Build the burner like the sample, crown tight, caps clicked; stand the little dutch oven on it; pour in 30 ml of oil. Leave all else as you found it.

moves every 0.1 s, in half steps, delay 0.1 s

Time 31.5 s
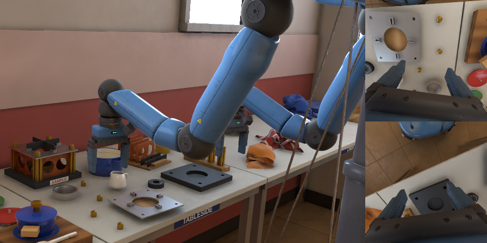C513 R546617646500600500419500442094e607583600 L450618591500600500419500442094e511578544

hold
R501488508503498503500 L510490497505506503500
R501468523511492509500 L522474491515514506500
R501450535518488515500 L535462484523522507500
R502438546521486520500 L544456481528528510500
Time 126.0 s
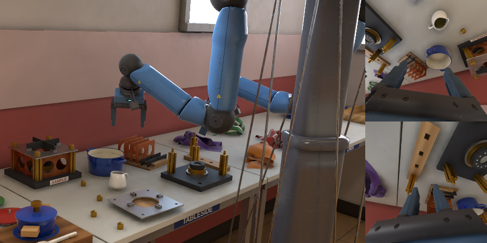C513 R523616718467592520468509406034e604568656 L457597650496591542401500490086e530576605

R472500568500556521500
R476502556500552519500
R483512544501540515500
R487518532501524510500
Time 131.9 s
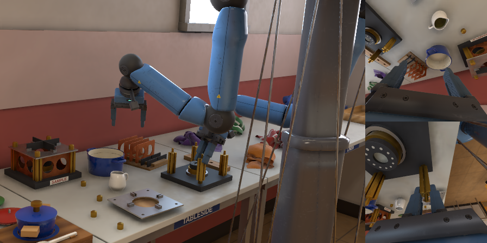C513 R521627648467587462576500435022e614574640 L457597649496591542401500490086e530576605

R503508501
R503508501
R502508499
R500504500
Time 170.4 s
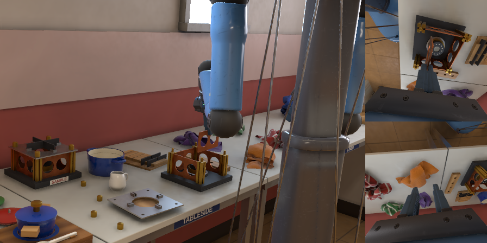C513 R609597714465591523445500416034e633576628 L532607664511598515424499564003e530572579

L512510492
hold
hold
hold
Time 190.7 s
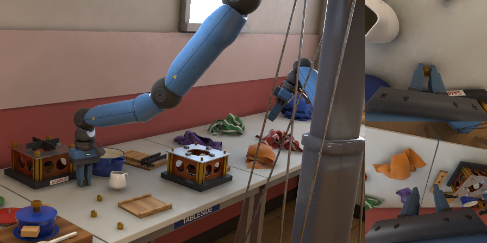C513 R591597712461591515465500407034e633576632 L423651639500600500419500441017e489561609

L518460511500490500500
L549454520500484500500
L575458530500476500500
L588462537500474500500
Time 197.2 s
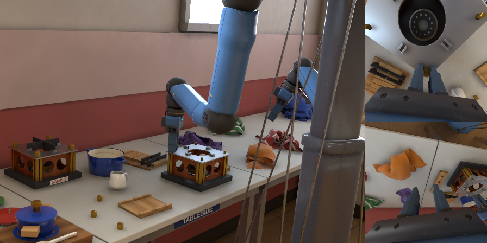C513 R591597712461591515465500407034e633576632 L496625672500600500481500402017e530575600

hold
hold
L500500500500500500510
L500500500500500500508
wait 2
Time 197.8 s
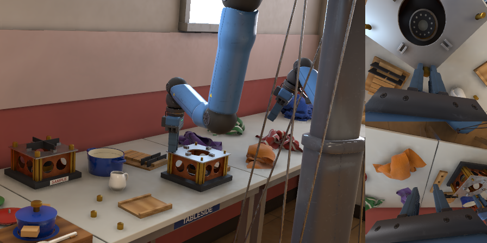C513 R591597712461591515465500407034e633576632 L496625672500600500481500402027e530575600

hold
hold
hold
hold
L500490500
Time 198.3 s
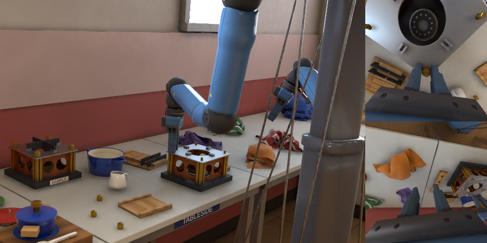C513 R591597712461591515465500407034e633576632 L496625672500600500481500402025e530575600

L500482500
L500478500
L498480501
L498488501
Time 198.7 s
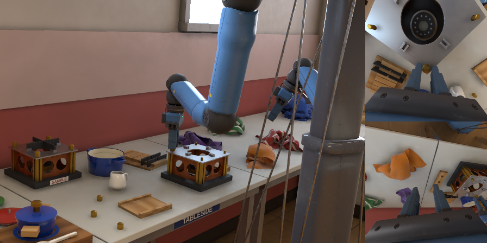C513 R591597712461591515465500407034e633576632 L496620672500600500481500402025e530575600

hold
hold
L500500500500500500475
hold
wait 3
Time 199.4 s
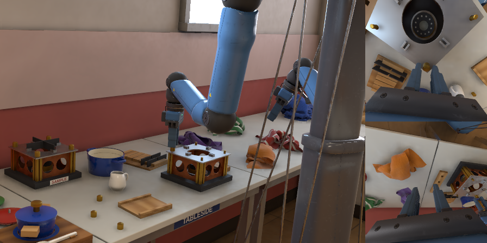C513 R591597712461591515465500407034e633576632 L496620672500600500481500402016e530575601

hold
hold
hold
hold
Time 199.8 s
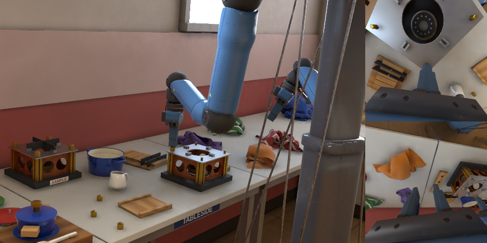C513 R591597712461591515465500407034e633576632 L496620672500600500481500402000e530575601

L500504500
L500508500
L500514500
L500518500
L500522500
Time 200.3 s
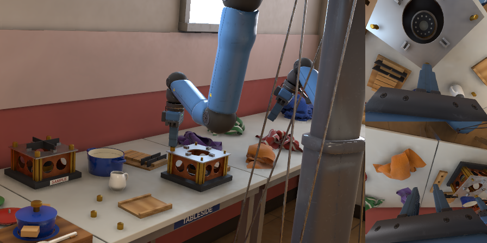C513 R591597711461591515465500407034e633576632 L496620672500600500481500402000e530575601

L499526498
L500528500
L500534500
L497502503
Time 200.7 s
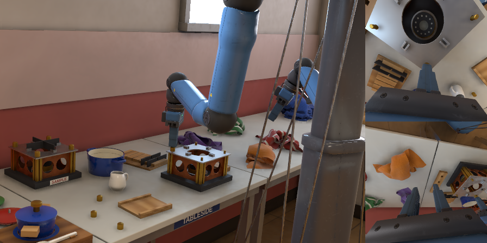C513 R591597711460591515465500407034e633576632 L496620672499600501481501402000e530575601

L498502501
hold
hold
hold
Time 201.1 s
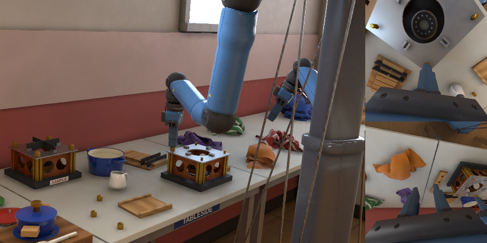C513 R590597712461591515465500407034e633576633 L496620672500600500481500402000e529575601

hold
hold
hold
L496484493500506500500
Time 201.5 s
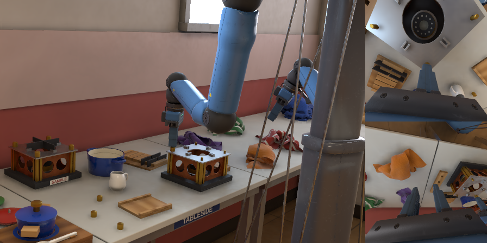C513 R591597712461591515464500407034e633576632 L496620672500600500481500402000e530575601

L488470483500514500510
L466486461500528500509
L443512436500542500512
L433526425500546500500
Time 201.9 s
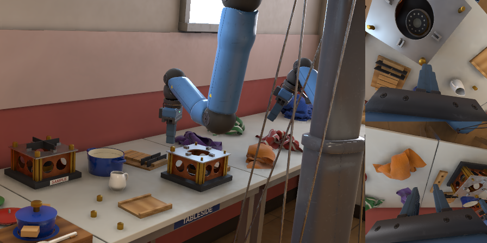C513 R591597712461591515465500407034e633576632 L489618663500600500461500408010e530576597

L432532426500542500507
L432534426500542500500
L432534426501542502504
L433534425499540503500
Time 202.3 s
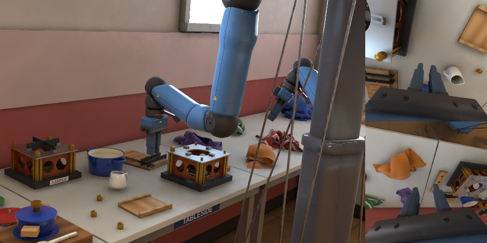C513 R591597712461591515465500407034e633576632 L474626647501600501434501425021e531576592

L433534423499540503505
L433534425499540503500
L432534426498540501505
L432534426498542501500
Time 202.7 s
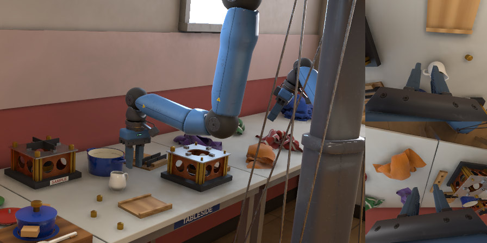C513 R591597712461591515465500407034e633576632 L459633630501600500414501449031e529576591

L432534426501542502506
L432536427501546502500
L438536434499546503500
L454536450499534503500
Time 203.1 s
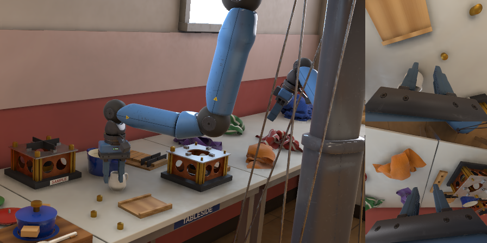C513 R591597712461591515465500407034e633576632 L445642614501600501402501481037e521575592

L471532469498518501500
L487518485498508501500
hold
hold
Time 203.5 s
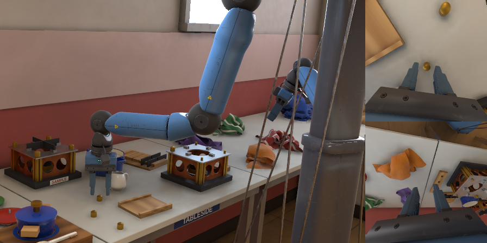C513 R590597712461591515465500407034e633576632 L441646609500600500400501490037e518574592

hold
L498510501
L498522501
L498524501
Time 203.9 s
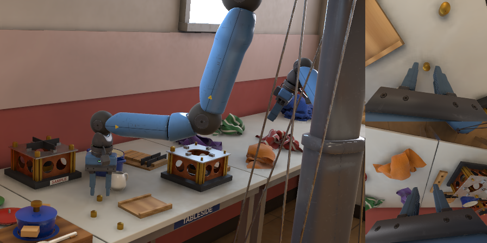C513 R591597712461591515465500407034e633576632 L441648610500600500401500490037e517574592

L498520501
L500510500
hold
L500500500500500500463
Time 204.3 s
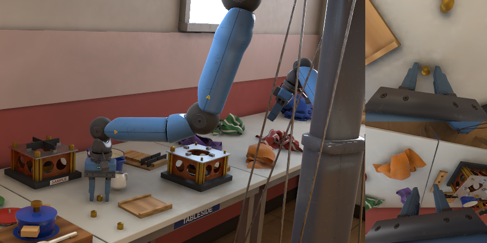C513 R591597712461591515465500407034e633576632 L441651610500600500401500490037e517574592

L500500500
hold
hold
hold
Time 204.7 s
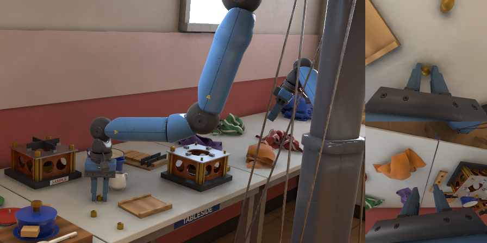C513 R591597712461591515465500407034e633576632 L441651610500600500401500490017e517574592

hold
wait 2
L503476503500494500500
L507448508500488500500
L511422513500482500500
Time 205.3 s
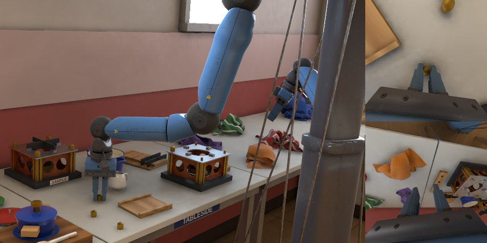C513 R590597712461591515465500407034e633576632 L441647610500600500401500487017e518574592

L516406516500476500500
L522402522500472500500
L529406531500470500500
R500500500 L543422547499470498500
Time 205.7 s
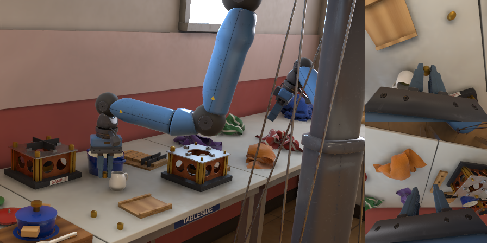C513 R591597712461591515464500407034e633576632 L446624616499600500406499465017e523575592

L554442562501468497500
L563466572502470499500
L570486578500472500500
L572496580499472498500
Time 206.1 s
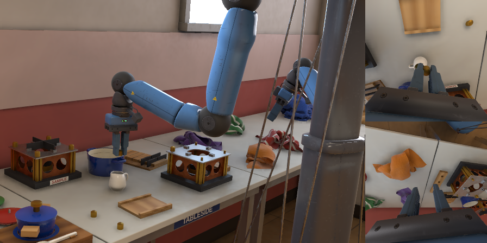C513 R591597712461591515464500407034e633576632 L458616629499600500415499447017e527576592

L572500580501472497500
L572500580502474499500
L572500580502474499500
L571502582502474499500
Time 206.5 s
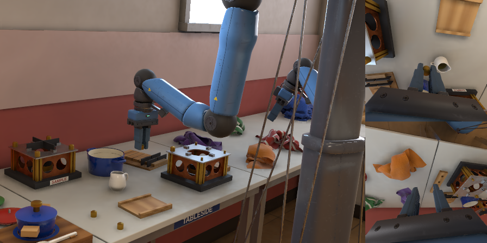C513 R591597712461591515464500407034e633576632 L474616646499600499428499431017e530576593

L571502582502474499500
L571500582502474499500
L571500582501472497500
L571500582501472497500
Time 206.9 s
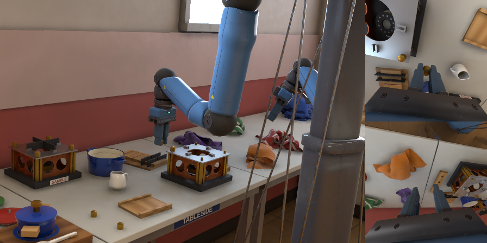C513 R591597712461591515464500407034e633576632 L489616664499600500443499418017e529575599

L573500581502474499500
L573500581502474499500
L570502580500472500500
L570504578500470500500
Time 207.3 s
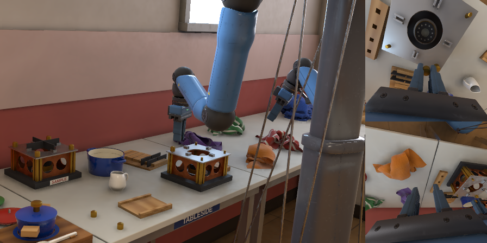C513 R591597712461591515464500407034e633576632 L507616684499600499464499407017e529573610

L567508575502470499500
L548514558502478499500
L531520536502488499500
L514514517501494497500
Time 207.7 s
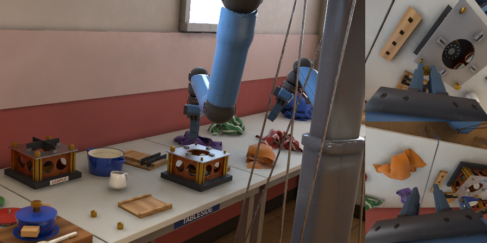C513 R591597712461591515464500407034e633576632 L517619697499600500480499402017e531571619

L503504503
hold
hold
L500500500
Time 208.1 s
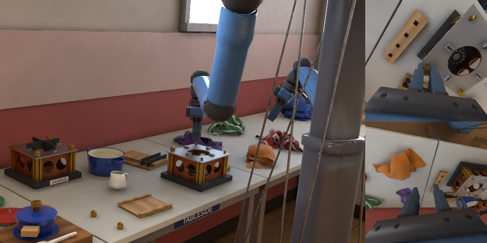C513 R591597712461591515465500407034e633576632 L518620698500600500481500402017e531570619

L500504500
L499508498
L499508498
L499506498
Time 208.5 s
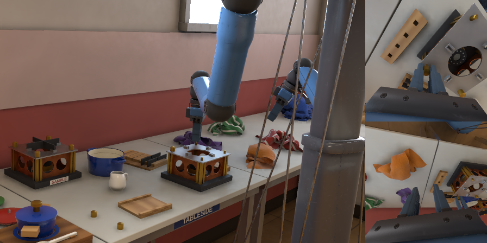C513 R591597712461591515465500407034e633576632 L518621698500600500481500402017e531570619

L499504498
L500504500
L502506499
L500508500501500502500
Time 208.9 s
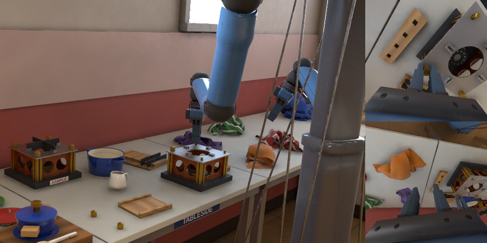C513 R591597712461591515465500407034e633576632 L518622697500600500481500402017e531571619

L500510500
L500508500
L500504500
hold
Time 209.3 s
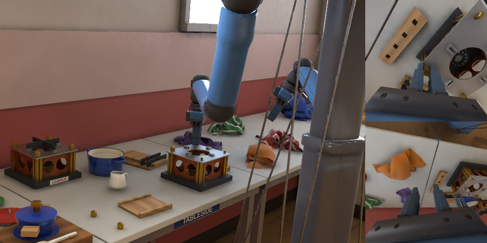C513 R591597712461591515465500407034e633576632 L518624697499600500481500402017e531571618

hold
L500500500500500500510
L500500500500500500508
hold
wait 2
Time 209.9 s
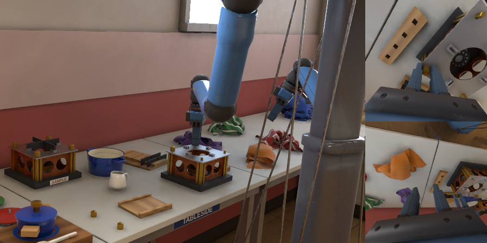C513 R591597712461591515465500407034e633576632 L518624698499600500481500402027e531571619

hold
hold
hold
L499490498
L499480498
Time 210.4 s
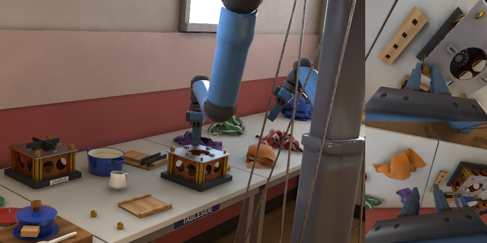C513 R591597712461591515465500407034e633576632 L518623697499600500481500402025e531571618

L500478500
L500482500
L500490500
L500496500
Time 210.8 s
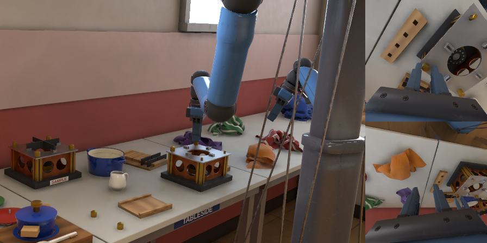C513 R591597712461591515465500407034e633576632 L518620697499600500481500402025e531571619

hold
L500500500499500498475
hold
L500500500500500500500
hold
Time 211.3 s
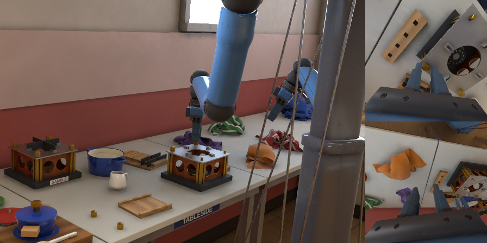C513 R591597712461591515465500407034e633576632 L518620697500600500481500402021e531570619

hold
hold
hold
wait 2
L502504499
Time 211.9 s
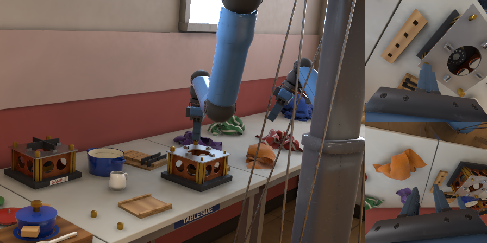C513 R591597712461591515465500407034e633576632 L518620697500600500481500402000e531571619

L502510499
L500512500
L499516498
L499520498
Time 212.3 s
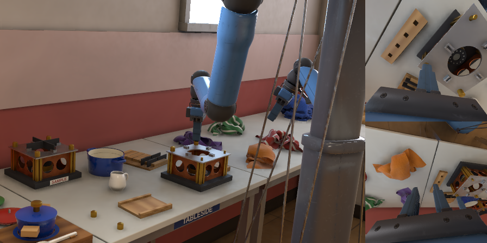C513 R591597711461591515465500407034e633576632 L518620697500600501481501402000e531570619

L499524498
L500528500
L500532500
L497502505
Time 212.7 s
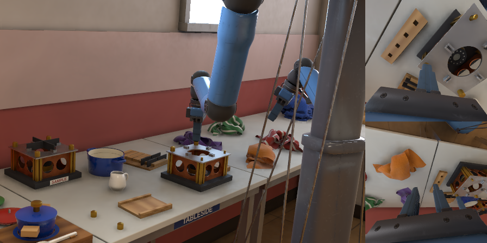C513 R591597711461591515465501407034e633576632 L518620697500600501481501402000e531570619

L498502501
hold
hold
hold
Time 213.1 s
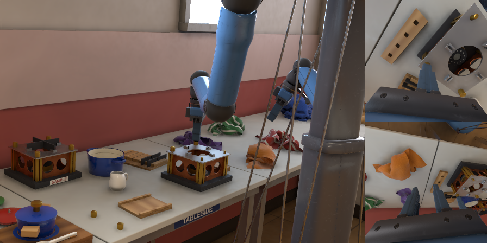C513 R591597712461591515465500407034e633576632 L518620698500600500481500402000e531570619

hold
L499500498
L498482492500506500500
L489464480500516500510
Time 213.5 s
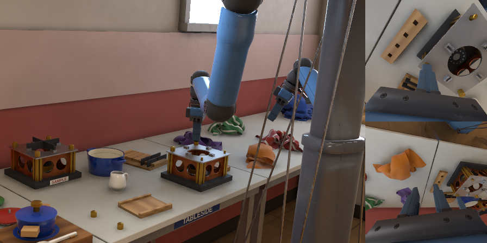C513 R591597712461591515464500407034e633576632 L518619697500600500479500402000e531571618

L470472453500532500507
L450490424500546500509
L441502410498548501500
L441508410498546501500
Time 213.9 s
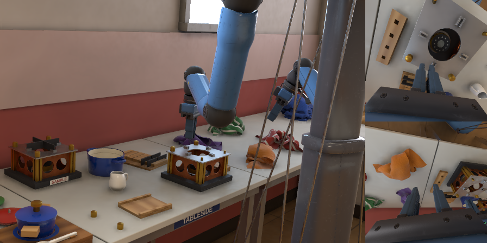C513 R591597712461591515465500406034e633576632 L507616680500600500447500415008e530574607

L441510410500546500506
L441508410500546500505
L441508410499546503500
L441508410499546503503
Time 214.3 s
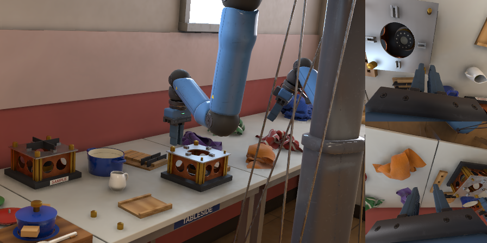C513 R591597712461591515465500407034e633576632 L494618659500600501421500439016e533576593

L439508410498546501500
L439508409498546501503
L439510410499544503500
L439510410499544503500
